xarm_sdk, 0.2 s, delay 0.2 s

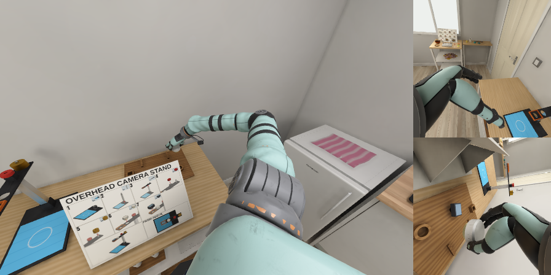R 464 -489 225, 44 -25 -86, 52 86 1, 41, tips 12 11 104, 18 66 106, 3 64 105. L 429 298 604, 64 -40 -65, -43 -89 12, 81, tips 13 10 103, 18 -89 104, 3 -89 105. Base. Head -60 37. Camera 33 -81 723, 40 -69 -61, -87 -50 0
right.set_servo_cartesian([464.0, -489.3, 225.4, 179.5, 30.3, 148.8])
right.set_gripper_position(436)
right.move_thumb(12.3, 11.2, 104.4)
right.move_index(17.8, 66.0, 105.6)
right.move_middle(3.1, 64.4, 105.3)
left.set_servo_cartesian([429.4, 297.6, 603.7, 169.4, -48.4, -17.7])
left.set_gripper_position(850)
left.move_thumb(12.7, 10.3, 103.3)
left.move_index(17.8, -89.0, 104.3)
left.move_middle(3.4, -89.5, 105.3)
base.move(0.0, 0.0, 0.0)
head.move(-60.1, 37.0)

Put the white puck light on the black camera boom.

right.set_servo_cartesian([467.8, -486.1, 225.4, 179.8, 30.2, 148.9])
right.set_gripper_position(282)
right.move_thumb(14.1, 23.9, 102.8)
right.move_index(17.5, 57.3, 104.6)
right.move_middle(3.3, 59.2, 104.2)
left.set_servo_cartesian([434.7, 302.1, 601.1, 169.1, -48.3, -17.5])
base.move(18.4, 21.7, 10.5)
